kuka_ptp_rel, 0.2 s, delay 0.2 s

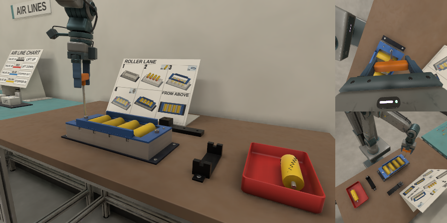R joints -3 10 18 97 0 74 -99, 474 153 176, -3 4 -100, 87 50 -1, 79. Torso joints 392. Base. Camera -3 -352 239, 90 38 -24, 39 -92 2

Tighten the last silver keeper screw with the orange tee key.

PTP_REL {A1 -0.88, A2 -0.22, A3 -1.12, A4 0.43, A5 0.31, A6 -0.81, A7 11.08}
GRIP(69.6)
